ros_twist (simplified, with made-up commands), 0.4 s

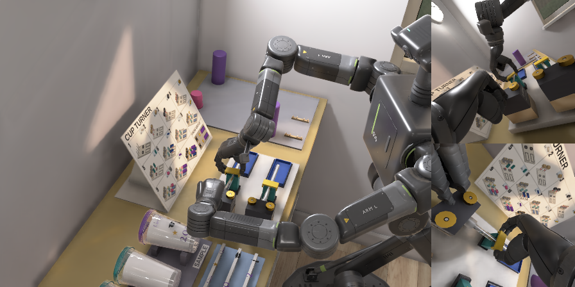R 481 -100 910, -22 -11 -97, 90 -39 -16, 43, tips 15 18 124, 24 76 125, 6 76 125, -10 43 56, -22 42 51. L 536 36 917, -16 -53 -84, 18 82 -55, 0, tips 21 -44 80, 17 -51 125, 6 -43 75, -10 -40 67, -22 -39 60. Base. Camera 669 1136 2029, -8 -77 -63, -100 6 6

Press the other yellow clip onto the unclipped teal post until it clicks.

right_twist: {linear: {x: -0.007, y: 0.003, z: -0.011}, angular: {x: -0.12, y: -0.31, z: 0.00}}
right_gripper: {position: 0.028}
right_thumb: {thumb_x: 0.000, thumb_y: 0.000, thumb_z: 0.000}
right_index: {index_x: 0.000, index_y: 0.000, index_z: 0.000}
right_middle: {middle_x: 0.000, middle_y: 0.000, middle_z: 0.000}
right_ring: {ring_x: 0.000, ring_y: 0.000, ring_z: 0.000}
right_little: {little_x: 0.000, little_y: 0.000, little_z: 0.000}
left_twist: {linear: {x: 0.000, y: 0.000, z: 0.000}, angular: {x: 0.00, y: 0.00, z: 0.00}}
left_gripper: {position: 0.000}
left_thumb: {thumb_x: 0.000, thumb_y: 0.000, thumb_z: 0.000}
left_index: {index_x: 0.000, index_y: 0.000, index_z: 0.000}
left_middle: {middle_x: 0.000, middle_y: 0.000, middle_z: 0.000}
left_ring: {ring_x: 0.000, ring_y: 0.000, ring_z: 0.000}
left_little: {little_x: 0.000, little_y: 0.000, little_z: 0.000}
cmd_vel: {linear: {x: 0.000, y: 0.000}, angular: {z: 0.000}}
